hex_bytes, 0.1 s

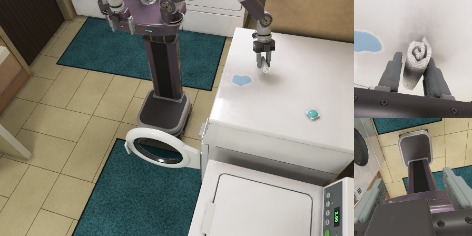R -342 968 1211, 0 100 0, -96 0 30, 94. L 362 1105 1049, 6 89 -45, 99 0 13, 36. Camera 2280, -6 83 56, 100 7 0

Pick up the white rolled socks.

8008008008008008000007EA7608827D18007ACB69
